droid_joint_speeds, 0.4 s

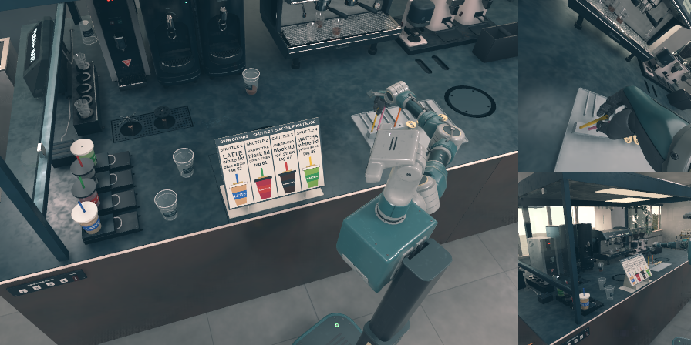R joints 59 70 -59 57 64 -51 28, 577 -640 170, 1 0 -100, 80 -61 1, 6, tips 15 36 125, 24 57 126, 7 57 126, -9 40 66, -21 39 59. Torso joints 854. Base. Camera -240 649 1438, 51 -38 -77, -60 -80 0

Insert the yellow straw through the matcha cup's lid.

[0.04, 0.02, 0.01, 0.02, 0.00, -0.05, -0.01, 1.00, 0.001, 0.004, -0.002, 0.000, -0.006, -0.001, 0.000, -0.003, -0.002, 0.000, 0.000, 0.000, 0.000, 0.000, 0.000, 0.000, 0.000, 0.000, 0.000]
